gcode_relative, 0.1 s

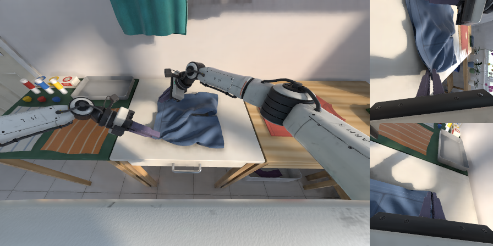R 623 124 826, 20 64 -74, 97 -1 25, 5. L 403 123 829, -1 -78 -62, -1 -62 78, 8. Base. Head 0 54. Camera 143 0 1283, 58 0 -81, 0 -100 0

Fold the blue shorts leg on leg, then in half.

T1 G91 G1 X0.0 Y0.0 Z0.0 A0.0 B0.0 C0.0 S7.8
T2 G91 G1 X0.0 Y0.0 Z0.0 A0.0 B0.0 C0.0 S9.2
